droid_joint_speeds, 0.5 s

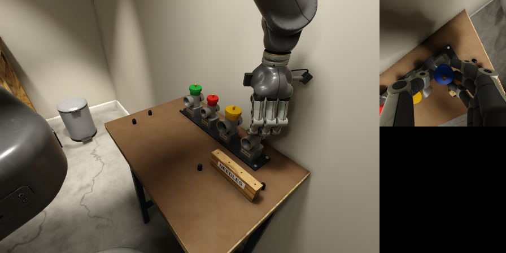R joints -9 52 -38 98 28 50 83, 604 -193 134, 2 -4 -100, -82 -58 1, 39, tips 0 -30 176, 30 24 177, 0 33 178, -30 25 178. Torso joints 886. Camera 118 -279 458, 65 45 -61, 58 -81 3

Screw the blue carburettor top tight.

[-0.11, 0.10, -0.17, -0.04, 0.09, 0.15, 0.55, 0.84, 0.000, -0.005, 0.000, 0.000, 0.002, 0.000, 0.000, 0.000, -0.001, 0.000, 0.002, 0.000, 0.000]
